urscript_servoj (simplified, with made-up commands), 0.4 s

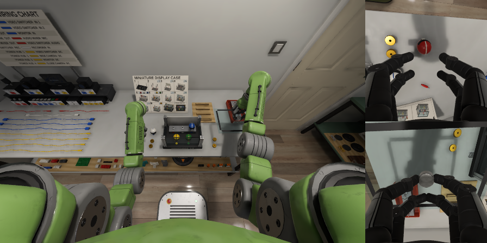R joints 17 12 65 33 56 -143 -51, 567 -346 222, 0 0 -100, 0 100 0, 20, tips 18 -17 145, 18 19 146, -18 5 141, -18 -4 141. L joints 3 -10 49 73 106 142 25, 483 294 133, -1 29 -96, -1 96 29, 43, tips 19 30 147, 18 -30 147, -18 -30 146, -18 30 146. Torso joints 782. Base. Head 0 55. Camera 106 -1 818, 57 0 -82, 0 -100 0
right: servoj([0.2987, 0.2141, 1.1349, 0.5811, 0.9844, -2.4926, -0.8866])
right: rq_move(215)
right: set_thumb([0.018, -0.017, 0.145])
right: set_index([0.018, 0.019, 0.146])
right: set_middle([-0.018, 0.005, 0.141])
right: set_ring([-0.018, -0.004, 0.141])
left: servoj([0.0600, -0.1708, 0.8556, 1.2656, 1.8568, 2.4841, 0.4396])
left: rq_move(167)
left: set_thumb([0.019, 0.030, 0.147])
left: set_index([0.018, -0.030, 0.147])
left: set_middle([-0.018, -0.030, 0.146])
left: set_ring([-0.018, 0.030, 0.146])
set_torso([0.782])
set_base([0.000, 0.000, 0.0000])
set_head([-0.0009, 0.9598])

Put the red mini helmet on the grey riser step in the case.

right: servoj([0.2983, 0.2136, 1.1394, 0.5785, 0.9868, -2.4970, -0.8831])
right: rq_move(245)
right: set_thumb([0.018, 0.018, 0.125])
right: set_index([0.019, -0.031, 0.109])
right: set_middle([-0.018, -0.028, 0.116])
right: set_ring([-0.018, 0.028, 0.116])
left: servoj([0.0912, -0.1374, 0.6628, 1.3114, 1.9836, 2.2457, 0.6045])
left: set_thumb([0.019, 0.029, 0.147])
left: set_index([0.018, -0.029, 0.146])
left: set_middle([-0.018, -0.029, 0.146])
left: set_ring([-0.018, 0.029, 0.146])
set_base([0.000, 0.000, 0.0003])
set_head([-0.0028, 0.9596])
